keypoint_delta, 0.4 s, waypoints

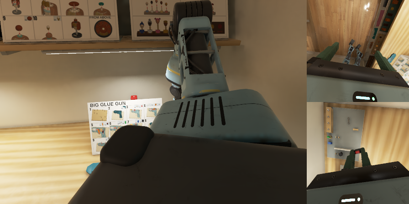R 189 483 584, 31 94 14, 43 -1 -90, 19. L -476 231 -186, 0 100 1, -8 -1 100, 110. Base. Head -70 34. Camera 661, 0 55 83, 100 0 0

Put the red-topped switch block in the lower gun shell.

R487515447475501512490501534 L500500500 B500500500 E500500
